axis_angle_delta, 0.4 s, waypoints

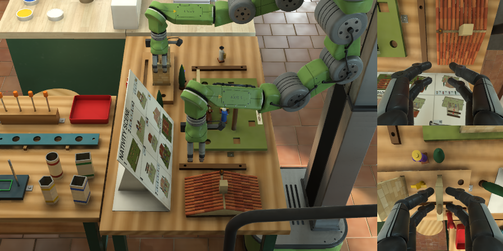R 612 -200 115, -1 0 -100, 0 100 0, 22, tips 18 -19 147, 18 19 147, -18 20 147, -18 -20 147. L 479 296 156, -1 1 -100, 1 100 1, 34, tips 18 25 146, 18 -25 146, -18 -25 146, -18 25 146. Base. Camera 517 1376 1383, -1 -70 -71, -100 1 1

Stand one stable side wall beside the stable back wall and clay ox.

right position: 0.0 0.0 -0.3; rotation: -0.04 -1.00 -0.02 0.3; gripper: 0.8; thumb: 0.0 0.7 0.0; index: 0.0 -0.7 0.0; middle: 0.0 -0.7 0.0; ring: 0.0 0.7 0.0
left position: 0.0 0.0 0.0; gripper: 3.3; thumb: 0.0 0.0 0.0; index: 0.0 0.0 0.0; middle: 0.0 0.0 0.0; ring: 0.0 0.0 0.0
base: 0.0 0.0 0.0
